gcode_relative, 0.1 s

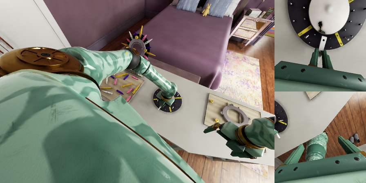R 382 -154 257, 0 0 -100, 0 -100 0, 110. L 432 163 59, -1 0 -100, 13 -99 0, 13. Base. Head 48 57. Camera 81 52 737, 36 40 -84, 74 -67 0

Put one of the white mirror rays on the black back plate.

T2 G91 G1 X-0.8 Y0.1 Z-1.7 A0.2 B-0.2 C-0.3 S0.0
